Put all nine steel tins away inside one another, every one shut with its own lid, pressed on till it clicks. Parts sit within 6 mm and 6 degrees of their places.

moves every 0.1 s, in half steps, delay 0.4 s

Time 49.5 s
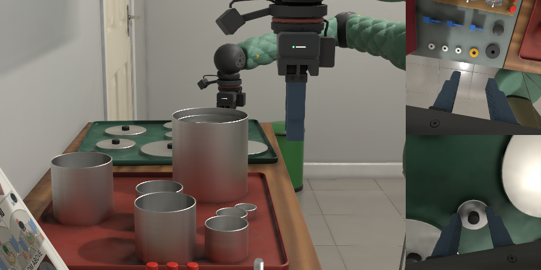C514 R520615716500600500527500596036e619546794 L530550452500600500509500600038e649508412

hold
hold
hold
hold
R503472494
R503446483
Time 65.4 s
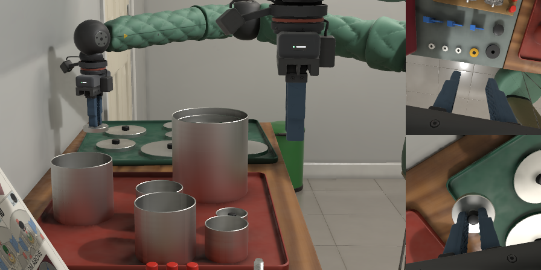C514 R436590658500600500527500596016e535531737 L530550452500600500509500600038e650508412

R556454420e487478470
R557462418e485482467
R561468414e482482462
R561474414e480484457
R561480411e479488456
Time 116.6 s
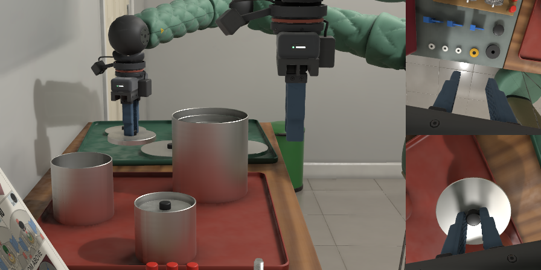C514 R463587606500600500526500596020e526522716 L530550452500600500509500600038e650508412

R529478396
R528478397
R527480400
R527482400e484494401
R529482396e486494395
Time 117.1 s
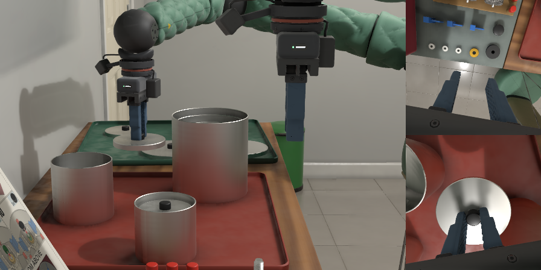C514 R471582575500600500526500596020e519518695 L530550452500600500509500600038e650508412

R528484397e491498397
R530488394
R529490396
R528494394
R528500397
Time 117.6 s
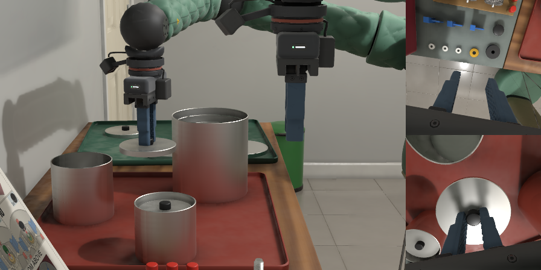C514 R477579550500600500526500596020e515515670 L530550452500600500509500600038e650508412

R527512405
R523522418
R516530445
R510532470
R506518492
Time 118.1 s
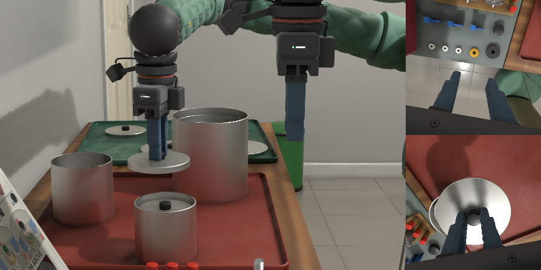C514 R484579522500600500526500596020e516516645 L530550451500600500509500600038e650508412

R503504500
hold
hold
R504508504496500501500
R504518507491500503500e496514510
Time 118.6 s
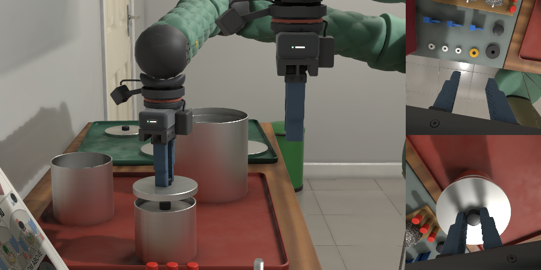C514 R486585514500600500526500596020e516520637 L530550452500600500509500600038e650508412

R501520507
R503514503497500500500
R503508497
hold
R500496497
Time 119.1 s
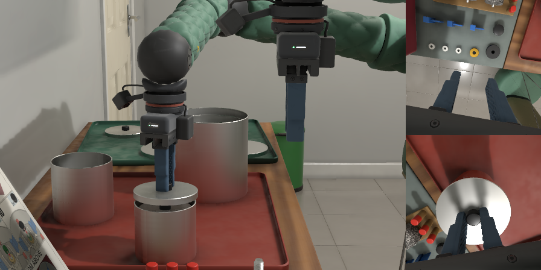C514 R486589514499600496526504596020e515521640 L530550452500600500509500600038e650508412

R500498497
R503500497
R503502497
R501504499503500500500
R501504499507500499500
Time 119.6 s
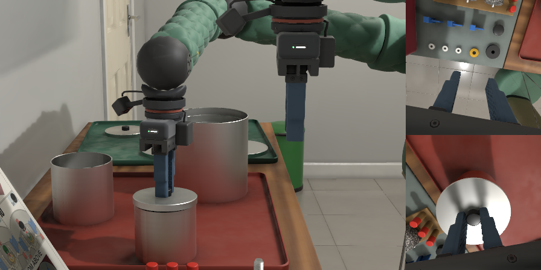C514 R485591514499600496526504596020e515522639 L530550452500600500509500600038e650508412

R503508500
R503514500
R503520503
R503530500500500500500
R503530500
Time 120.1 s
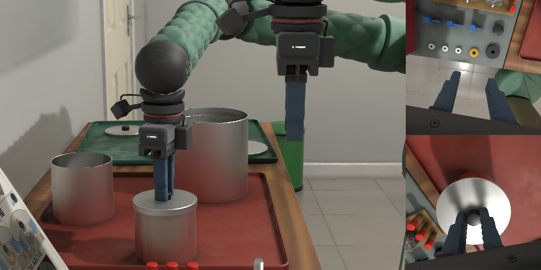C514 R485592513500600500526500596020e516523636 L530550452500600500509500600038e650508412

hold
hold
hold
R503514500
R503500500
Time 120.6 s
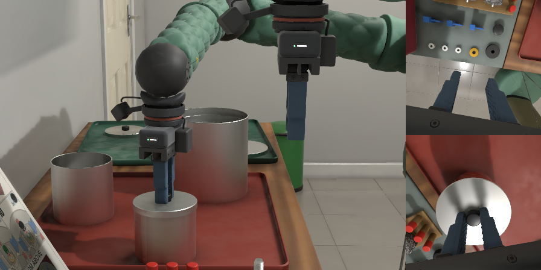C514 R486593513500600500526500596020e516523636 L531550452500600500509500600038e649508412

R503482500
R501462501
R501434507
R497416514
R489404523
R476402530
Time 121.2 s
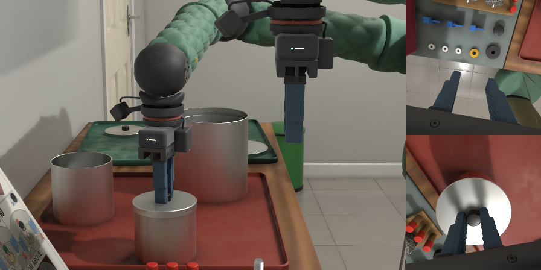C514 R485592513500600500526500596020e516522636 L530550451500600500509499600038e650508412

R464412541
R454424553
R446442565
R440454573
R436470577e497500531
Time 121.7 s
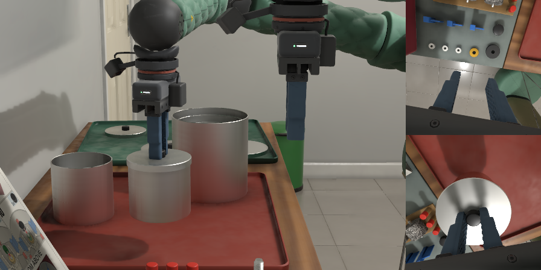C514 R481570518500600500526500596020e517512641 L530550452500600500509500600038e650508412

R436482577e496506530
R436492575e494512525
R434494576e494516523
R437494576e496516524
R440494573e494518517
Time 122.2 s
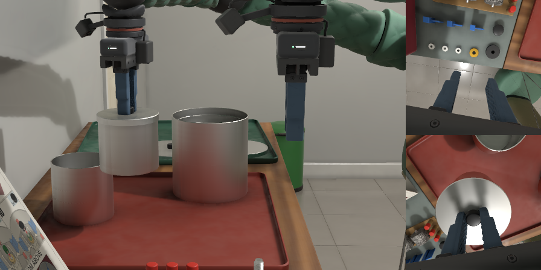C514 R464559538500600500526500597020e517509654 L530550452500600500509500600038e650508412

R452496559e494514506
R462500549
R474500534
R483502523
R494500511
